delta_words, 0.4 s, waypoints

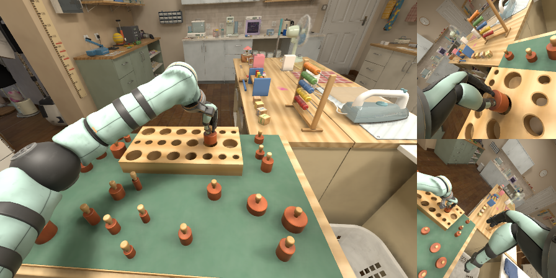R 138 -23 210, 0 100 0, 12 0 99, 81, tips 13 -10 103, 18 89 104, 3 90 105. L -7 299 450, 0 100 0, -52 0 -86, 3, tips 13 -31 105, 20 -47 106, 6 -47 105. Base. Head 7 20. Camera 411, -2 60 80, 100 4 0

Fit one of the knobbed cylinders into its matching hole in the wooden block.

R right 0 L down 2 tipaway 0 close 3t501493498i499504499m500503499 B500500500 E499500
